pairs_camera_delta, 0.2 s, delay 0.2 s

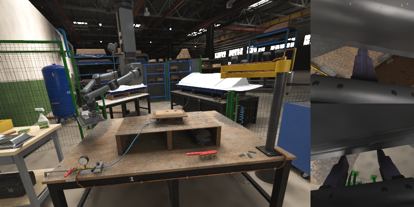R -900 138 1725, 4 96 27, -80 20 -57, 60. L -641 206 1385, 9 97 21, 79 -20 58, 0. Base. Camera 1507, -6 -97 -24

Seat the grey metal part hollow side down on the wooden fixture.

R: position x=+5 y=-35 z=-21 rotation rx=-2.0 ry=+0.3 rz=-1.2 grip=-1 | L: position x=-12 y=-40 z=+2 rotation rx=+1.9 ry=-0.1 rz=+1.7 grip=+1 | base forward=+0 left=+0 turn_left=+0.0
